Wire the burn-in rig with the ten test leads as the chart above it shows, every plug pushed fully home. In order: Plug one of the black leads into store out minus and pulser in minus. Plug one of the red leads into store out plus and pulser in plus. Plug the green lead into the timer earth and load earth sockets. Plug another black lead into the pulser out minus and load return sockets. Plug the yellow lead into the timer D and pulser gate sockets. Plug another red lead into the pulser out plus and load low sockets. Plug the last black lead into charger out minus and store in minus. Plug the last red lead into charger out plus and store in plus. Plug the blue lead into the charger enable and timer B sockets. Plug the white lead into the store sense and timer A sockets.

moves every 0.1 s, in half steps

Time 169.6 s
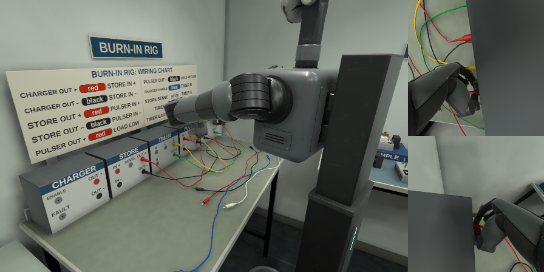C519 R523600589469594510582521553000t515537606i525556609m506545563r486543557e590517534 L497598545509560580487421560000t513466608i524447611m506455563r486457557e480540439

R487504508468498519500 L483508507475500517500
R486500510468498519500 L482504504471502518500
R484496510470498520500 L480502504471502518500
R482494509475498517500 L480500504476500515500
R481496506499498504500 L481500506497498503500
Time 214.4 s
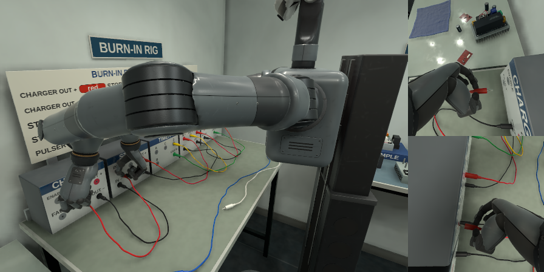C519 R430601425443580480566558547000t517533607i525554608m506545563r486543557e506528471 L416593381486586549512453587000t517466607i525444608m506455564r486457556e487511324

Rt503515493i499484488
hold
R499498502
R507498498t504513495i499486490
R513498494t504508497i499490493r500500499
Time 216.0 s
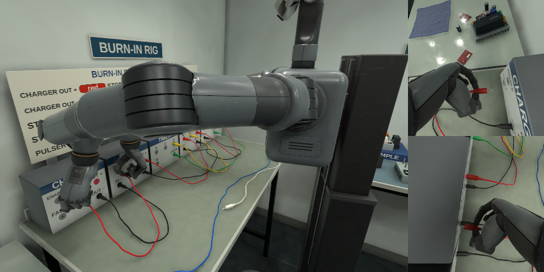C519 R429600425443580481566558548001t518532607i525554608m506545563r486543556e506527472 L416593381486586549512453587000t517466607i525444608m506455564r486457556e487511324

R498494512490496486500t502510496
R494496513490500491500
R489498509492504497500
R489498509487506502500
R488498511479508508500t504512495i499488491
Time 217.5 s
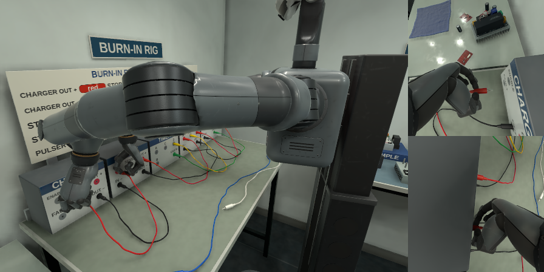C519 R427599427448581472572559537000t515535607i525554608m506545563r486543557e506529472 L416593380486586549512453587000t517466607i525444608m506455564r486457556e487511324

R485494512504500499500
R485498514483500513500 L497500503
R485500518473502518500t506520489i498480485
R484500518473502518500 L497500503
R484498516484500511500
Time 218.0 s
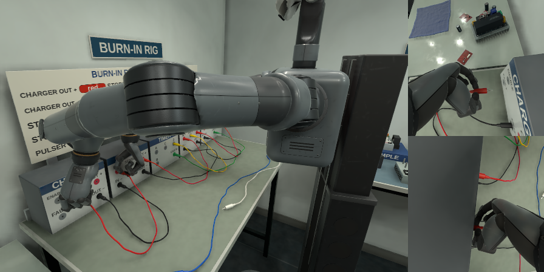C519 R426599427442573463567568529000t513536606i525554609m506545563r486543557e508531481 L416592381486586549513453587000t517466607i525444608m506455564r486457556e488511324

hold
L497504501
hold
Rt506514492i499484489
R493498508t502505498i500494497
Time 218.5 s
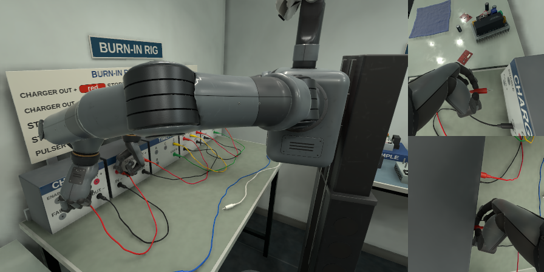C519 R426599427441571461566570528000t513536606i525555609m506545563r486543557e508532483 L416593380486586549513453587000t517466607i525444608m506455564r486457556e488511323

R499500502t500499500i500500501
R500500500t500499500i500501500 L497500503
Rt500498500i500502500
Ri500502499
R503498499t501494501i501507500m500500502r500499501 L502498501
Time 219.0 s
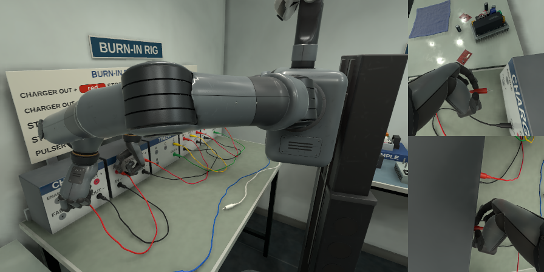C519 R426599428441571462566570528002t512533607i525557609m506545563r486543557e508531484 L416593381486586549513453587000t517466607i525444608m506455564r486457556e487511324

R505496497t503490500i501510500m500499506r500499505 L508500507
R508492496t504493500i501508500m500500506r500497506 L515504518
R515488499t503498500m500500506r500498507 L529506535
R524484504m500500505r500499505 L541506549
R539482515502498501500m500499505 L548508560
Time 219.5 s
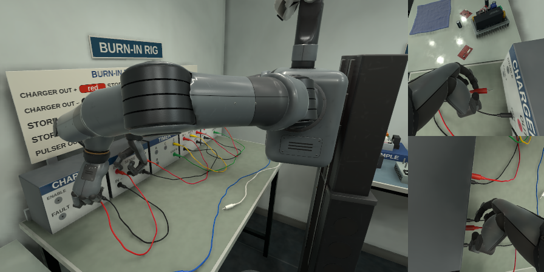C519 R430596427441571462566570528013t517526607i526567609m506544571r487540565e509530488 L422594388486586549513453587000t517466607i525444608m506455564r486457556e487511325

R555482525504498501500r500500502 L548510564e487496521
R568486537504496501500 L539510559
R573490545504496501500 L526510549
R569494546504496501500 L511512531
R559494538502496501500 L498510518
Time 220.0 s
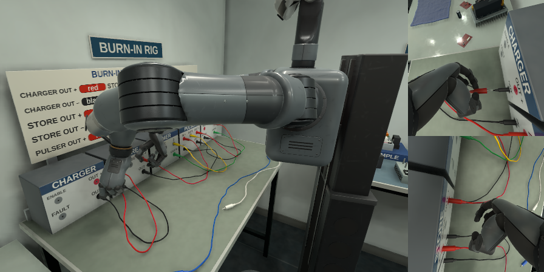C519 R447592437440570462563571532013t517526607i526567609m506544574r487540567e517525507 L430597402486586549513453587000t517466607i525444608m506455564r486457556e483511331

R542496526 L493508508
R527498515502498501500 L494506504
R515498507
hold
hold
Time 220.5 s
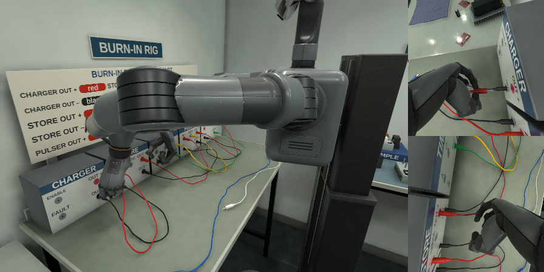C519 R454592441440570462562571534013t517526607i526567609m506544574r487540567e521524513 L429598403486586549513453587000t517466607i525444608m506455564r486457556e482512333

hold
hold
R500500500 L492502506502498501500
L481506513504494501500
L471506518504494501500
L465506522503494503500
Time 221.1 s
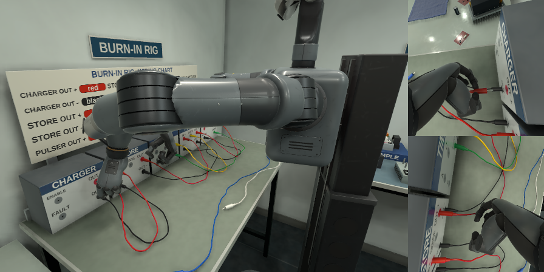C519 R454592441440571462562571534013t517526607i526567609m506544574r487540567e521524513 L426599405484585550510451587000t517466607i525444608m506455564r486457556e480514336

L470504520
L479500514
L487498508
L492498504
hold
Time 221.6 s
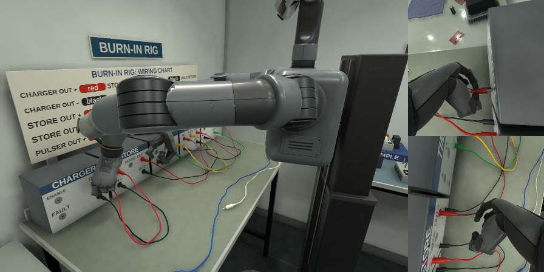C519 R454592441440571462562571534013t517526607i526567609m506544574r487540567e521524513 L420600409482585550509451586000t517466607i525444608m506455564r486457556e479516340

L499500502
hold
hold
hold
L496494501495502490500t503491497i499509494
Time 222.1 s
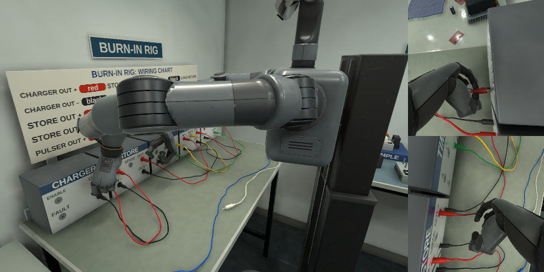C519 R454592441440571462562571534013t517526607i526567609m506544574r487540567e521524513 L420600409483585550509451587000t517466607i525444608m506455564r486457556e478516340

L491490501491504482500i499510494
L488492504494500485500t503490497
L489498509498494493500t503487495i499513492
L488500511494492500500t503488495i499512492m500500499
L488498511485492506500t504488495i499513492
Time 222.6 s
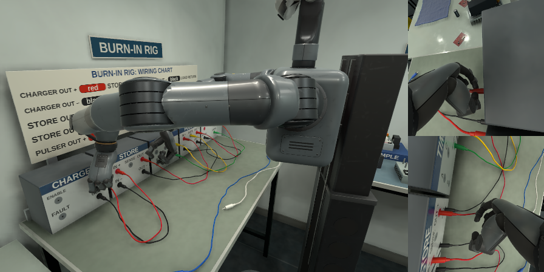C519 R454592441440571462562571534013t517526607i526567609m506544574r487540567e521524513 L417599410488589543503457590000t516464607i525444608m506455563r486457556e476517347

L489500513477492511500t505486494i499515490
L489500513472494516500t506484492i499517488
R499502504 L493500515471498518500t506482491i498519486
L495500515476500515500t507481490i499521484
L492502512497500503500t507481489i498522483
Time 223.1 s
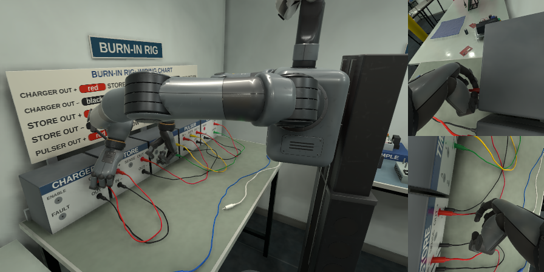C519 R455592440440571462562571534013t517526607i526567609m506544574r487540567e521524513 L416599410476594522503478597000t515462606i525443608m506455563r486457556e475515359

L489502509518502489500
L487500506529502482500
R497502503 L485498506533502483500
L485496508530502485500
L487494508525500487500
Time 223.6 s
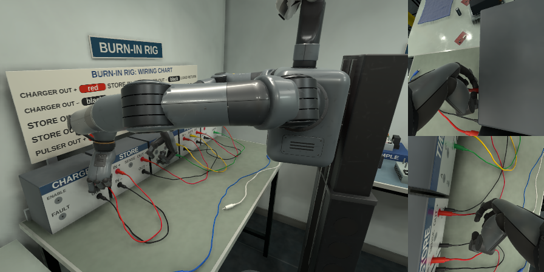C519 R455591441440570462562571534013t517526607i526567609m506544574r487540567e521524513 L416599411490589545498454589000t514462606i525443608m506455563r486457556e476519351

L487494513504500499500t507481488i498521485
L489496515484502511500
R497502503 L488496517473502516500
R497502503 L487498515473500516500
L485498514485500512500
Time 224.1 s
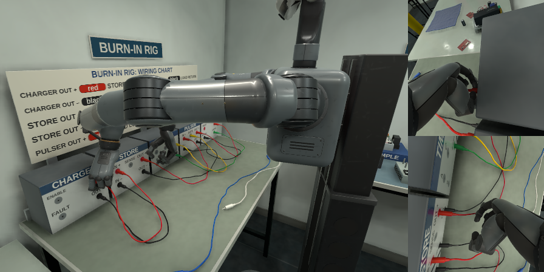C519 R455591441440570462562571534013t517526607i526567609m506544574r487540567e521524513 L416599411481593531501468595000t512461605i525443608m506455563r486457556e475517355

hold
R496502501
hold
L488498511t507486493i499517490
L494498506t502495498i499506497
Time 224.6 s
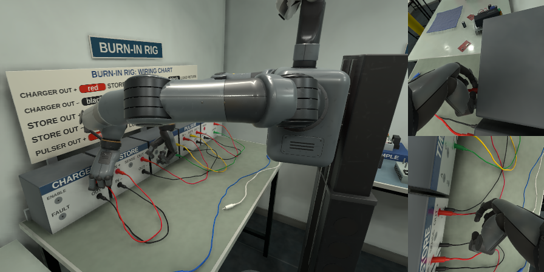C519 R455591441440570462562571534013t517526607i526567609m506544574r487540567e521524513 L416599411480593531501469595000t512461605i525443609m506455563r486457556e475517356

L499498502t500501500i500501500
L499500502t500501500i500499500
L499502502498502499500t500502500
Lt500502500i500499499
L502500501t501507501i501496499m500500502r500501502
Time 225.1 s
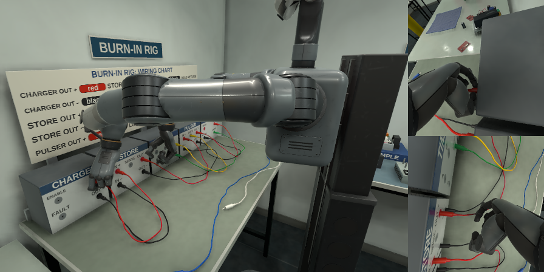C519 R454592441440571462562571534013t517526607i526567609m506544574r487540567e521524513 L416599411481593531502469595000t512464605i525440609m506455563r486458556e475516355

R500500500 L504496499t503511502i501492499m500500506r500501505
L510490495t504509502i501492500m500500507r500502507
R501500498 L521484486499504502500i500496501m500500506r500502506
L535478478499508504500t502502500m500500505r500501505
L545476471497512503500i500501500m500501505
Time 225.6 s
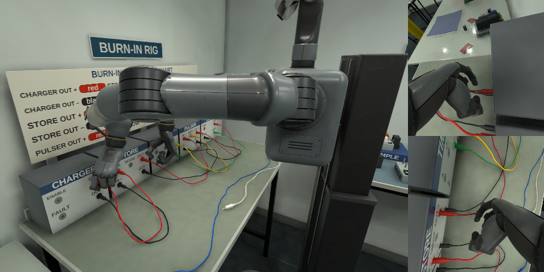C519 R454592441440571462562571534013t517526607i526567609m506544574r487540567e521524513 L421595407480593531507470595013t516474607i526432609m506456572r487460565e476513349

L550478470497514503500t501500500r500500502e518462451
R501498503 L541484478497514503500i500501500e514472463
L530490485497510503500e511486474
L516498490e506492487
R500502500
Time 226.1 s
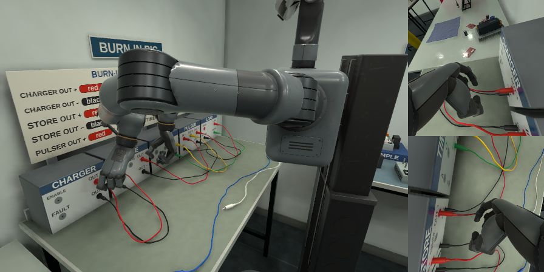C519 R454592441440571462562571534013t517526607i526567609m506544574r487540567e521524513 L430592402480593531516472595012t517474607i526433609m506456575r487460566e480507340

hold
hold
R500498500 L502498501
R500490500e500490500 L502488501e500490500
R500474500e500474500 L500472500e500474500
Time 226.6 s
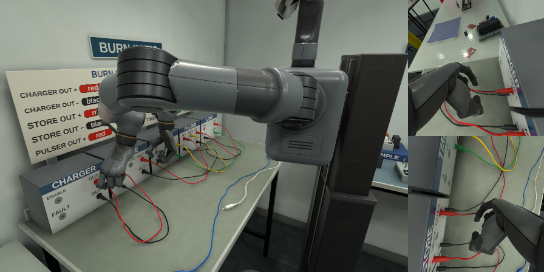C519 R454590441440571462562571534013t517526607i526567609m506544574r487540567e521523513 L430590402480593531516472595012t517474607i526433609m506456575r487460566e480506340

R500460500e500464500 L500460500e500464500
R502458501e500462500 L500458500e500462500
R502466501e500464500 L502466501e500464500
R500480500e500476500 L500480500e499476502
hold
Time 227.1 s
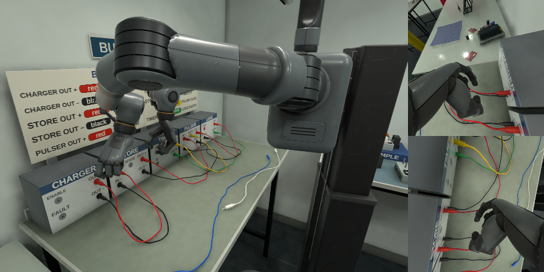C519 R454582441440571462562571534013t517526607i526567609m506544574r487540567e521514513 L430582402480593531516472595012t517474607i526433609m506456575r487460566e480496340

hold
R500500500
hold
hold
R505500497501502498500 L503500499
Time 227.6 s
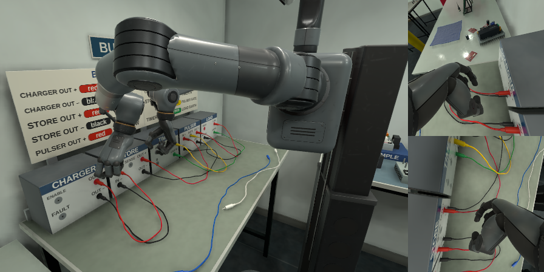C519 R454582441440571462562571534013t517526607i526567609m506544574r487540567e521514513 L430582402480593531516472595012t517474607i526433609m506456575r487460566e480496340

R511504497503504499500 L506502496
R523508495505508497500 L512506489500496500500
R535510490508512494500 L520508485499494502500
R549514485511514493500 L525508481497492501500
R561520482513520492500 L529512476497490501500
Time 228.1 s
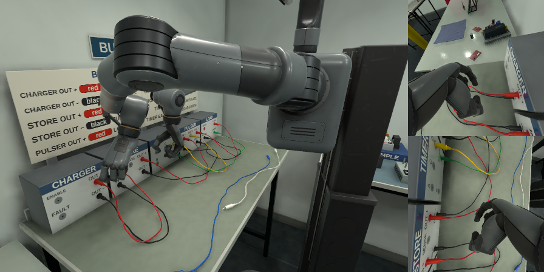C519 R464585439440576473569565532013t517526607i526567609m506544574r487540567e520514512 L434584398478593529511473596012t517474607i526433609m506456575r487460566e481496338

R568522487514522490500 L532514473497488501500
R570522494515522488500 L535514471497488501500
R570518504512520489500 L537514470497488501500
R571516515509518490500 L537516472497488501500
R573514528509516490500 L537514472497488501500
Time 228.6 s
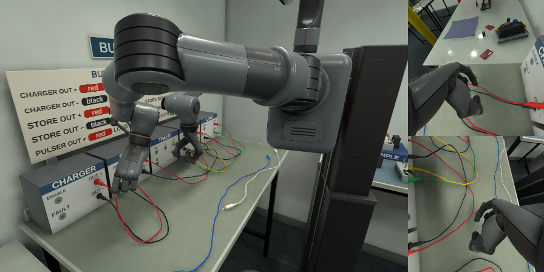C519 R483590440444583494580555524013t517526607i526567609m506544574r487540567e519514510 L444588390473593524501475597012t517474607i526433609m506456575r487460566e483497332

R571510540507514492500 L537514472496488501500
R569508546507512492500 L535512471496488499500
R568506550507510492500 L535512471498488499500
R569506552505510491500 L537512470497488501500
R571506553505512491500 L538510468497488501500
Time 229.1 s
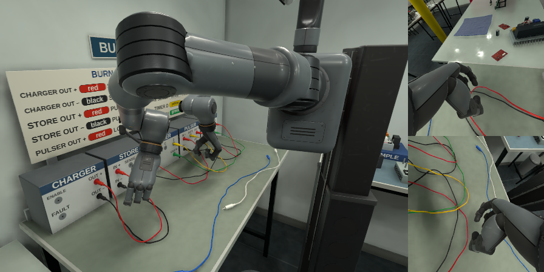C519 R503592454451587504586548518013t517526607i526567609m506544574r487540567e527514520 L454591382470594519490478597012t517474607i526433609m506456575r487460566e486497327

R571506553507512492500 L537508470497488501500
R569506552506512494500 L537508470496488501500
R569508552504512493500 L537510470496488501500
R569508552505512491500 L535510470498488499500e511496485
R570506550505510491500 L535510470498488499500
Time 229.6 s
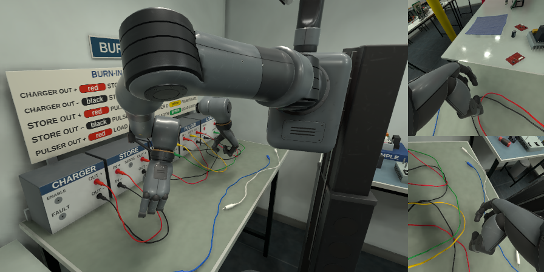C519 R523594468458590514591541510013t517526607i526567609m506544574r487540567e541512531 L464593373468594513479480596012t517474607i526433609m506456575r487460566e489497323

R570506550505510491500 L537508472497488501500
R561506552505512491500 L537510470496488501500
R551506551505512491500 L537510470496488499500
R540508551505512491500e551482517 L535512471496488499500
R533510553505512491500e548476514 L533512471497488501500
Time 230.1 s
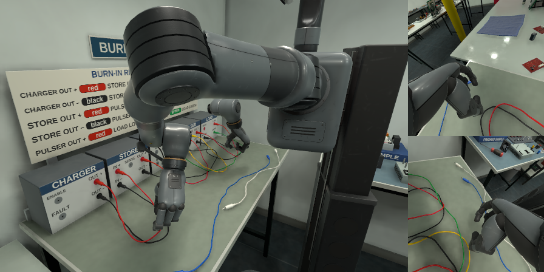C519 R538596483467592522594534502013t517526607i526567609m506544574r487540567e558507539 L474596364466594506468483593012t517474607i526433609m506456575r487460566e492498318

R533512553505512491500e551482513 L535516471497488501500
R541514556505512491500e558486511 L535518471496488499500
R551518557506514489500 L534520473496488499500
R560522556504514489500 L534522473498490499500
R572526556504516489500 L535524471498490499500
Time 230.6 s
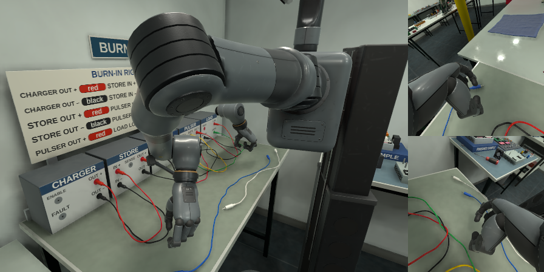C519 R552601498479593529596525491013t517526607i526567609m506544574r487540567e574503541 L483602356466594500458485589012t517474607i526433609m506456575r487460566e494500315

R581524554504516489500 L532522473497488501500
R590524547504514489500 L530522474497488501500
R597524538504514489500 L530520474498490499500
R590522528503512491500 L527518477498492499500
R577518515503510492500 L523516482498492499500
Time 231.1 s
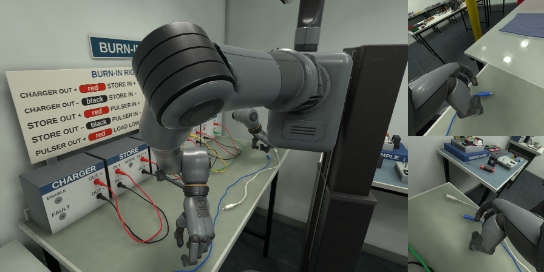C519 R577608509492594533596516479013t517526607i526567609m506544574r487540567e592497540 L491607349466594495450486585012t517474607i526433609m506456575r487460566e497503312

R561512506502508494500 L517512487498494499500
R543508497502506494500 L511508491
R525506496 L506504494
L501502498500498500500
L500500500
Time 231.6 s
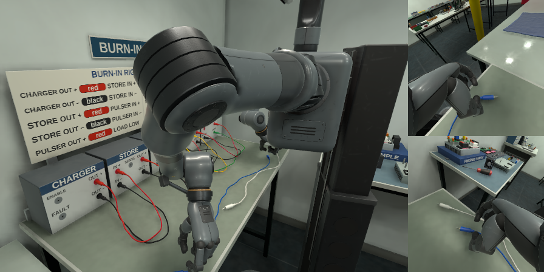C519 R586609508496594534596513476013t517526607i526567609m506544574r487540567e595497539 L494609347466594493447487584012t517474607i526433609m506456575r487460566e497504312

hold
hold
R501506503 L496506501500504500500
R504518506500502500500 L492516499500508500500
R508530509500504500500 L488530498500512500500
R508540509500504500500 L484540499498514499500
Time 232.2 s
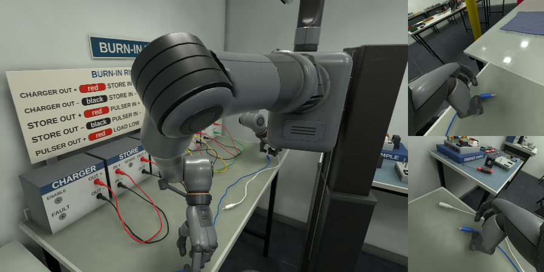C519 R587613510497594535596513474013t517526607i526567609m506544574r487540567e593499540 L492613347465594495452487587012t517474607i526433609m506456575r487460566e496506313

R506540508 L488542498498512499500e479520520
R503536505 L492536499
R500526500 L496526499
R501516498 L500516500
R500508500 L502508501
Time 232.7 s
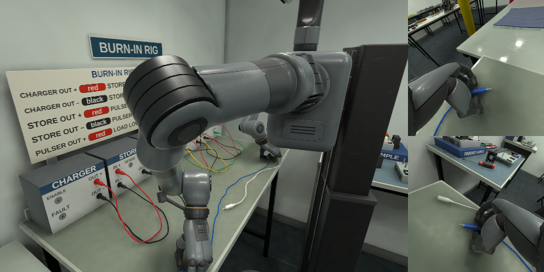C519 R588621511497594535595513473012t517526607i526566608m506544574r487540567e588505541 L490621347465594496457488589012t517474607i526433609m506456575r487460566e492511317

hold
Ri500501502 L500502500
hold
Ri500502502
Rt501504501i500497502 L499500502t500496500i499504500
R495502503i500497501 L501498503
Rt501504500i500496501 Lt500496500i499504500
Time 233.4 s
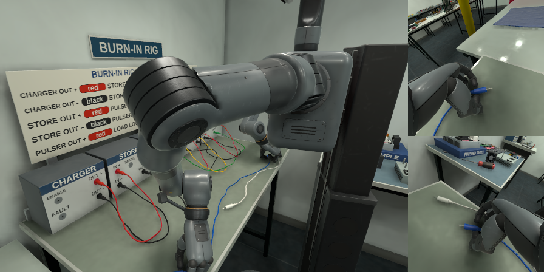C519 R588621511498594534596512473009t517529608i526564608m506544574r487540567e588505541 L490621347465594496457488589008t517471607i525437608m506456575r487460566e492511317

Rt500503500i500496501 Li499504500
R495502503i500496501 Lt500498500i499504500
R495502503499500502500t500502500i500496501 Lt500498500i499504500
Rt500502500i500495500 Lt500498500i499504500
Rt500503500i500495500 Lt500497500i499504500
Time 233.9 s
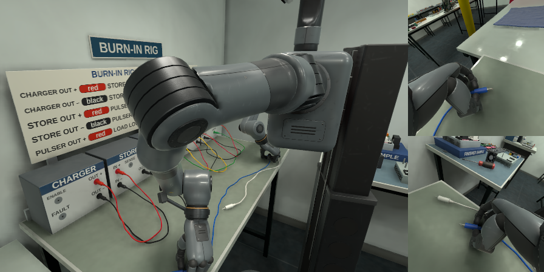C519 R588621511497594534595512473002t518532608i525558609m506544574r487540567e588505541 L490621347465594496457488589002t517468608i525443609m506456575r487460566e492511317

Rt500504500i500495500 L499498502t500499500i500499500
Rt501503498i500497498 Lt501494497i500505497m500500499r500499499
Rt501510494i499492494m500500497r500500497 Lt502488494i499511493m500500497r500500497
Rt502515491i499487490 L500500500t503484491i499515490
Rt502513493i499488493m500500497r500500497 Lt503485492m500500497r500500497
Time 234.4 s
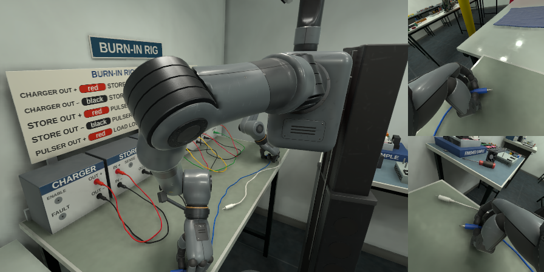C519 R587622511497594534595513473000t516535606i525556608m506544572r487540564e588505541 L490621347465594496457488589000t517466607i525444608m506456572r487460564e492511317

Rt502507497i499492496m500500497r500500497 Lt503484492i499516490m500500497r500500497
Rt503504499i500495498m500500497r500500497 Lm500500497r500500497
Rm500500497r500500497 Lt503487494i499514492m500500497r500500497
Rm500500497r500500497 Lt502491496i499510494m500500497r500500497
Rm500500497 Lt502494497i499508495m500500497
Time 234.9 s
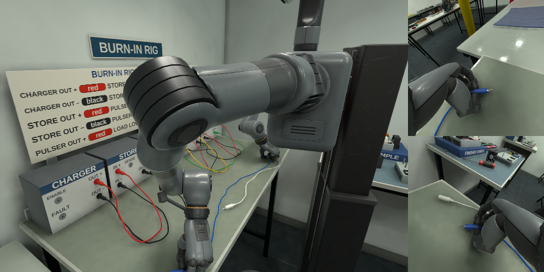C519 R587622511497594534595513473000t517534607i525556608m506544568r487540560e588505541 L490621347465594496457488589000t516466607i525444609m506456568r487460559e492511317

R500496500m500500497r500501498 L500496500m500500497r500499498
R500492500 L500492500m500500497
R500486500t502508498i500493497m500501498r500501498 L500488500m500499498r500499499
R500480500 L500484500
R499472497 L500476500t503492497m500499499r500499499
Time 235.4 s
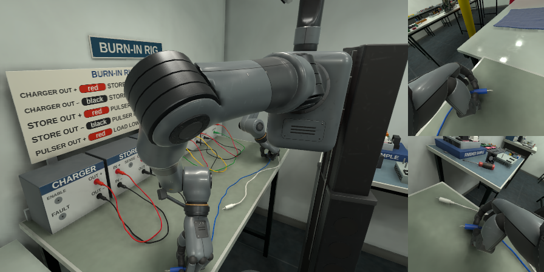C519 R587619511497594534595513473000t517534608i525556609m506545564r487541557e590502541 L490618347465594496457488589000t516466607i525445609m506456564r487459557e493509316

R493468496499498502500t502507497i499492496r500502499 L498472499502502501500r500498499
R485462493499494502500 L493466502t502491497i499509495
R475458492501492504500 L489462503502504501500t502491496i499509494
R453458503500492506500 L486460504503506499500
R430456515500490506500 L481456506504508499500t503490496i499510494
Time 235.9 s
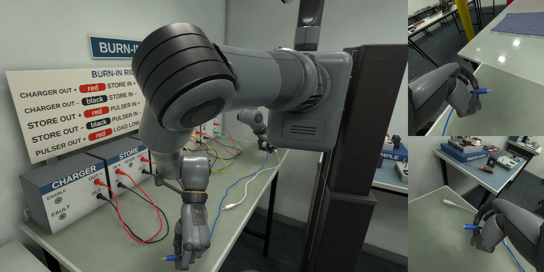C519 R580608510492594534596516478000t517534608i525556609m506545564r486543556e595495539 L488609348466594499459486590000t516466607i525444609m506455563r486457556e497502312

R414458512498486506500 L474454508506508502500
R406458505499484508500t502509495i499491494 L470454509506510502500i499511493
R408458493499484508500t503511494i499489493 L468454508506510500500t503489495
R411456481499484508500t503510495i499490494m500500499 L468452508506512500500
R418456475499484510500t503511495e458498505 L468452508506512500500i499512492
